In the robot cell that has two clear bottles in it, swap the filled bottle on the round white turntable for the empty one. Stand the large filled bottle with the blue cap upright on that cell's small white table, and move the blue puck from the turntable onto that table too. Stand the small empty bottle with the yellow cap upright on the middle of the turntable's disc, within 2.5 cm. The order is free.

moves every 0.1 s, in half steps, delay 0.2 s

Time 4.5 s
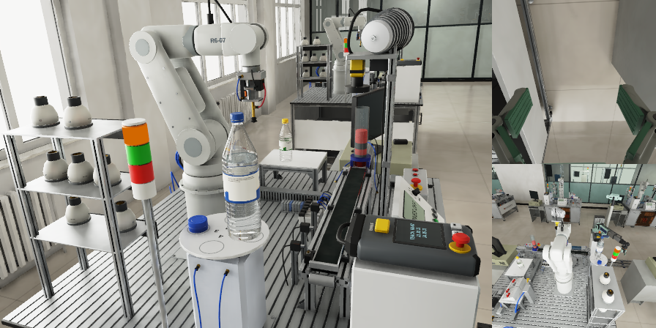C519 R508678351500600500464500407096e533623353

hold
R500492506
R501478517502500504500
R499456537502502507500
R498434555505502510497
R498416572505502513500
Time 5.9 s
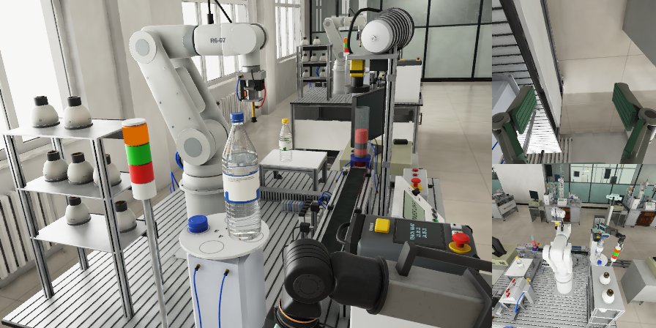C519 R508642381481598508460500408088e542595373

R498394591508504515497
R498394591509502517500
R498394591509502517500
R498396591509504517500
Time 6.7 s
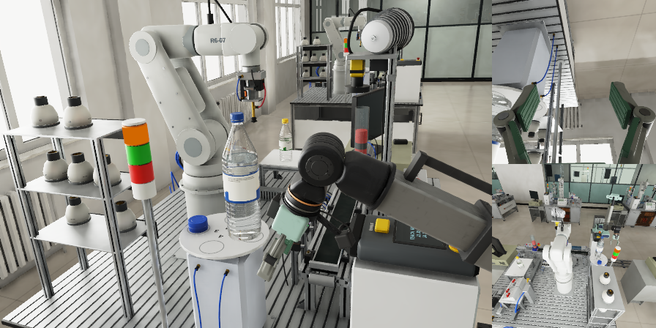C519 R507605413463591517457500410082e549566396

R498394591509504517496
R498394591509504517500
R498394591509504517500
R499392589509504517500
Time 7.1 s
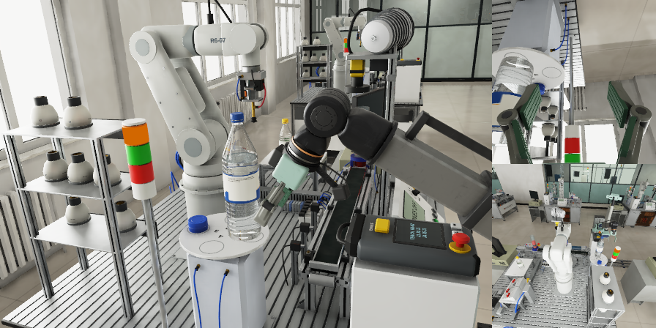C519 R507584430454586523455500411078e553548410

R499392589508504515497
R496392589509504514500
R498394591510504515500
R495396591510502515500
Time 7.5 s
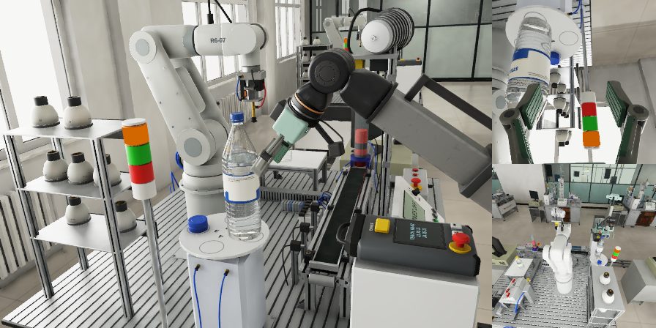C519 R507568444448581527453499412075e555538419

R491400592509502517500
R478420589506502514500
R462448582506504511497
R453478565505502507500
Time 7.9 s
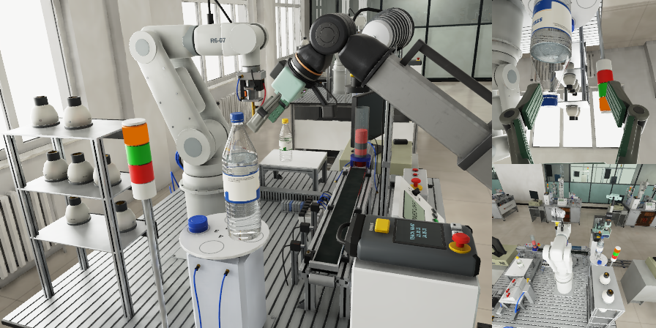C519 R505548462441573533451500413075e556521434

R451502547
R463510528
R479508514
hold
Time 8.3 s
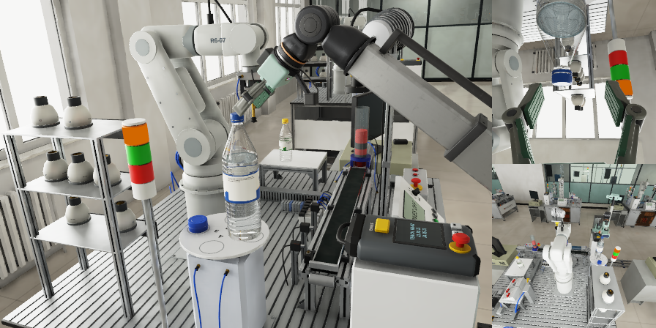C519 R498546471439571535451500413072e551520440

hold
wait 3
R506500505500502500500
R512500511
R518500516501504501500
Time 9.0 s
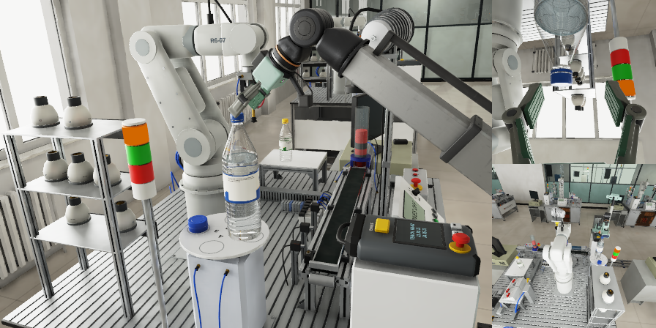C519 R496547472439571535451500413072e549521442

R520500516
hold
hold
R501500501
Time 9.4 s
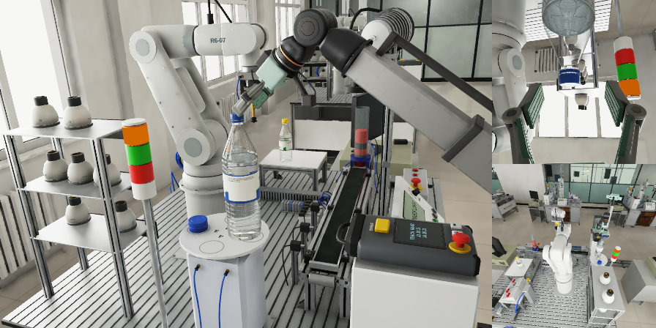C519 R499547474439570536449500414072e551521443

hold
hold
R493510505
R486518509499502499496
R479528514
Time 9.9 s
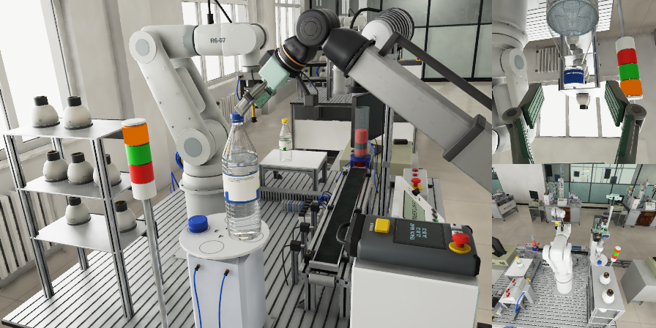C519 R500547475439570537449500414072e552521444

R475532515499500499493
R475536515
R475536515
R476534514
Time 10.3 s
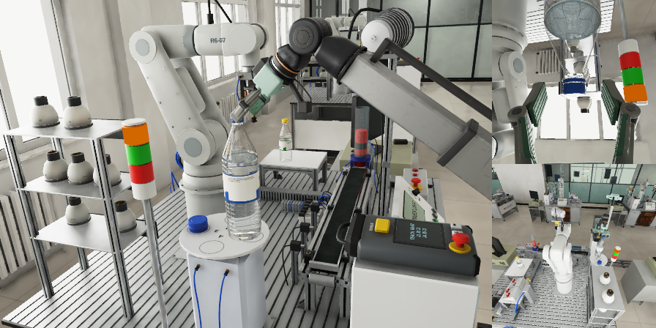C519 R496552477440571536449500414065e548526446

R482526511
hold
hold
R499502501
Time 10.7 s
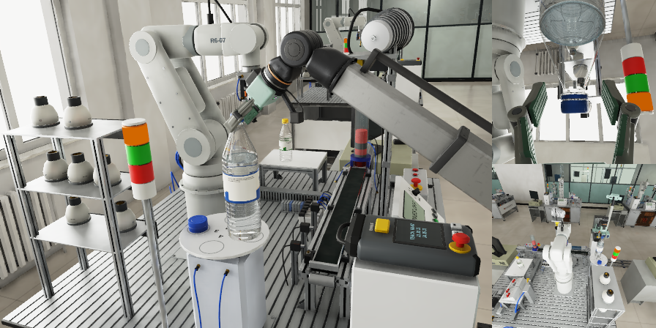C519 R492557479440571536449500414065e545529448

R500500500499502501460
R499500501499502501460
R500500500500500500460
R500500500500500500460
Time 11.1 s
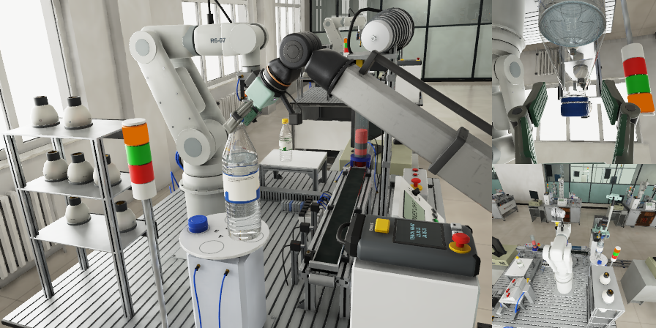C519 R492557480439571536448499415050e545530448

R500502500500500500490
R499504501500500500490
R499506501500500500490
R497506503500500500490
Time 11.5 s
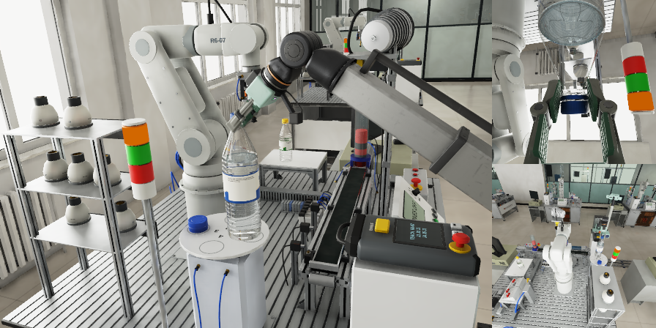C519 R492557479439571536448499414031e545530448

R497506503500500500490
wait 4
R499492501
R501476501
R511452502
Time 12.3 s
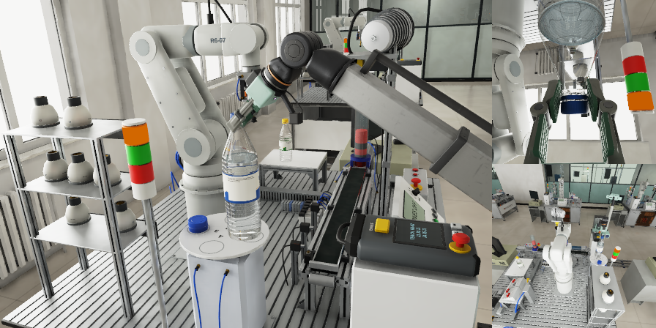C519 R492557479439571536448499414031e545530448

R526432502
R551426507501500501500
R574434511
R596458523
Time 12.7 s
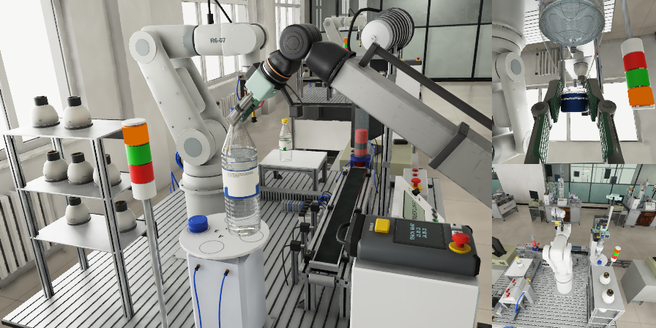C519 R493552480440571536448499414030e546525448

R613474528
R626490529
R628498529501500501490
R630502528
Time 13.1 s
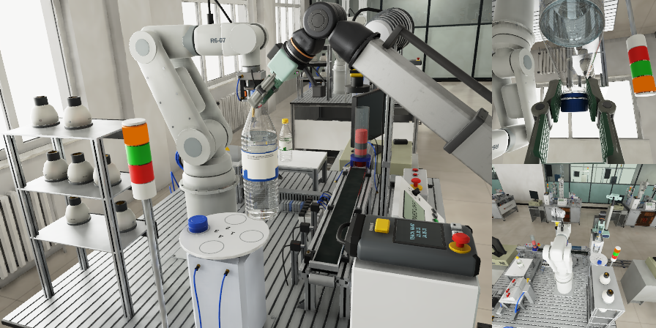C519 R508544483440571536448499414029e559518451

R631508526
R631514523
R630518519501500499500
R628524515
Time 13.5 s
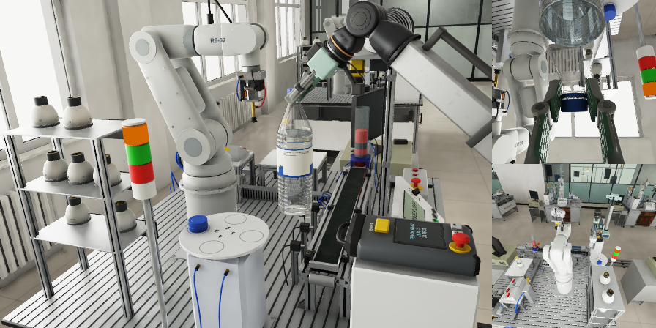C519 R530545489439571536449499414029e579520455

R628528512
R628532507
R629532499
R628532491
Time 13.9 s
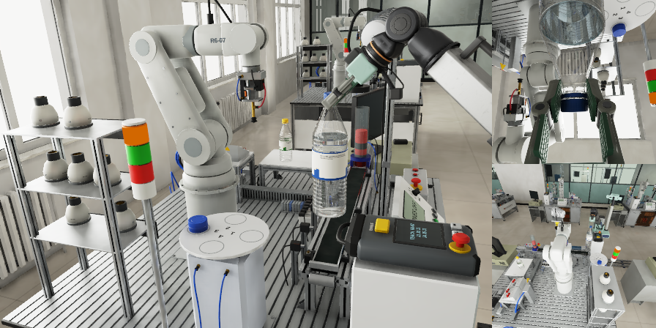C519 R555551492440571536449500414029e604527457

R628530485
R627530478
R626530473
R625528466
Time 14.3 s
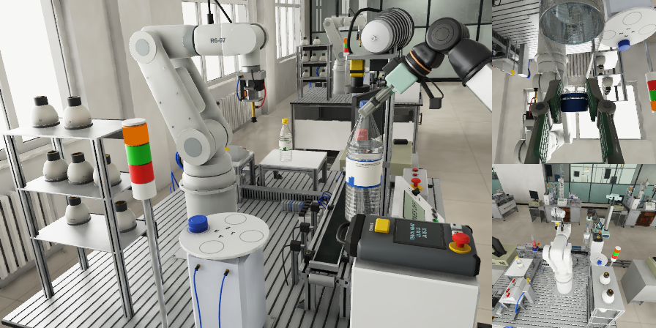C519 R577557491440571536449500414029e624534454

R622526463
R610522463
R595518465
R573512472
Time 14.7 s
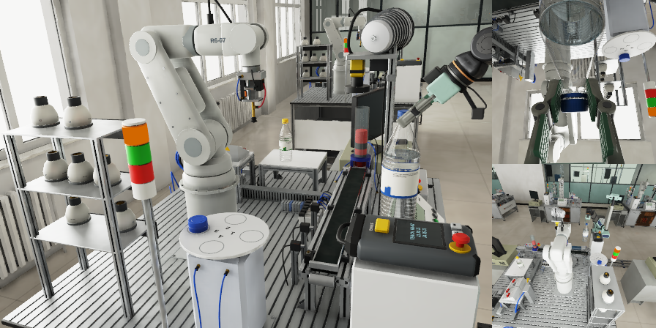C519 R598563485440571536449500414029e643541448

R552508480501500501500
R528502488
hold
hold
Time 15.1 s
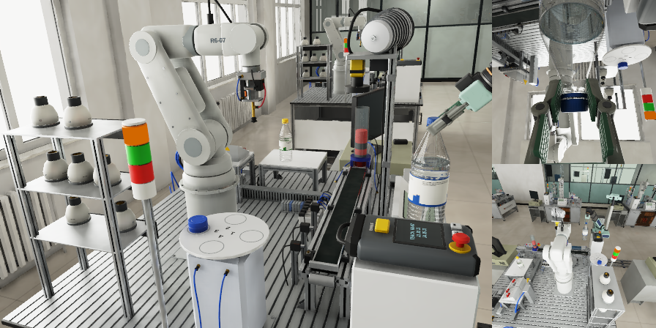C519 R610566481440571536449500414029e652544444

hold
R503492500501500501500
hold
B500498500
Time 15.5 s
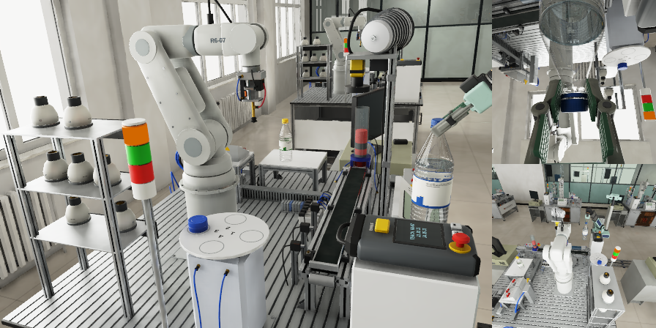C519 R611567480440571536449500414029e652544444

R503494497 B500494500
B500490500
B500486500
B500482500
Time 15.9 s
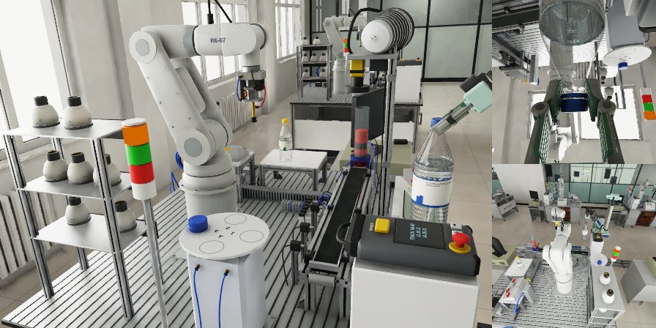C519 R611567482440571536449500414029e653544446

B500477500
B500473500
B500470500
B500467500
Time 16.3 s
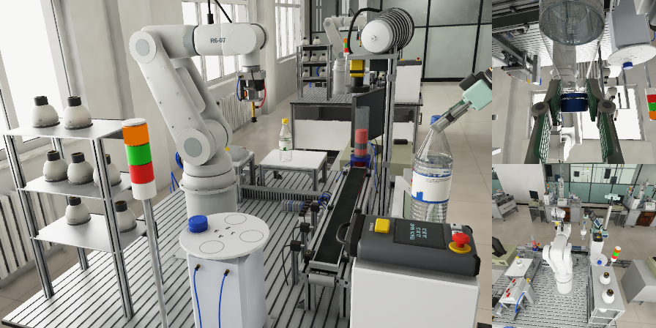C519 R614567490440571536449500414029e656544454

B500463500
B500459500
B500455500
B500452500
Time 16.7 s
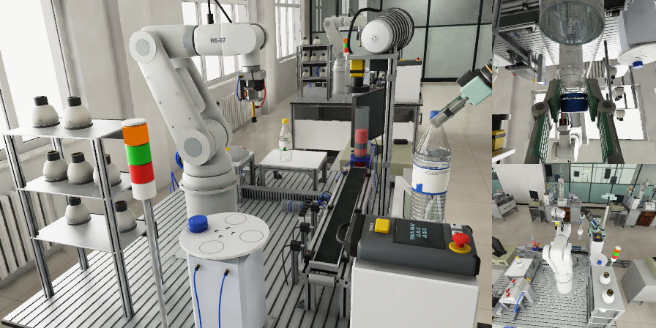C519 R620567504440571536449500414029e662544469

B500449500
B500446500
B500443500
B500440501
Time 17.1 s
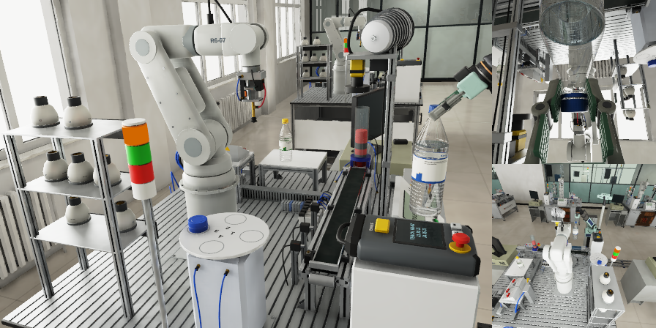C519 R628567524440571536449500414029e670544490

B500437501
B500435500
B500434500
B500432500
